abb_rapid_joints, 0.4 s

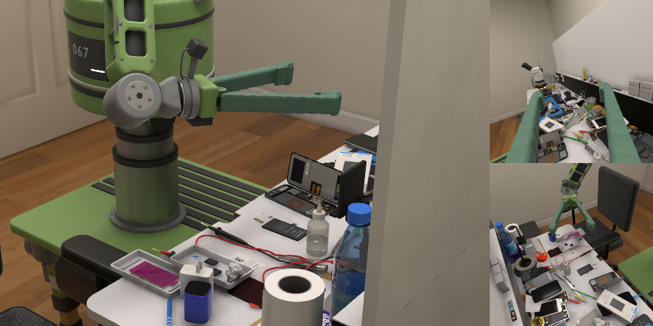R joints -45 72 76 72 97 32, 239 601 304, -90 44 -7, 44 90 -1, 140. Torso joints 100. Camera 1361 1325 766, -72 -55 -42, -61 79 1
MoveAbsJ [-45.4,71.7,75.5,72.0,96.6,31.9], vmax, fine, tool0;
g_MoveTo 140.0;
Set_torso [99.6];

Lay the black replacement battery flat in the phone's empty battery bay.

MoveAbsJ [-46.6,65.9,78.8,65.8,88.0,29.8], vmax, fine, tool0;
g_MoveTo 95.8;
